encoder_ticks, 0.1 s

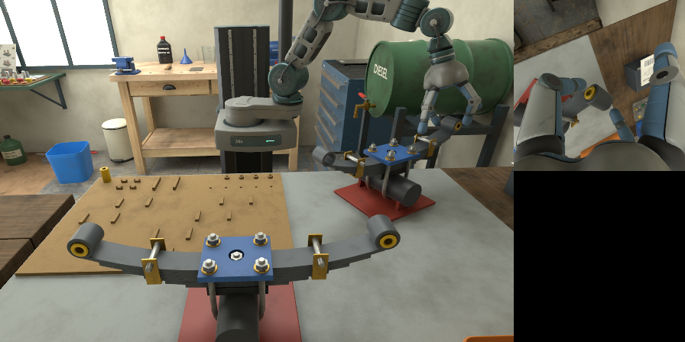R joints -78 20 24 83 6 52 28, 383 587 195, 24 26 -94, 87 38 32, 64, tips 0 -43 157, 114 0 146, 0 41 157, -114 0 146. Torso joints 591. Base. Camera 1216 36 487, -89 1 -46, 2 100 -2
1155,2278,2316,2997,2113,2645,2367,64,0,-43,157,114,0,146,0,41,157,-114,0,146,591,0,0,2048

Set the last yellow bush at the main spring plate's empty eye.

1155,2278,2315,2998,2113,2644,2366,63,0,-41,158,123,0,139,0,41,157,-122,0,140,591,0,0,2048
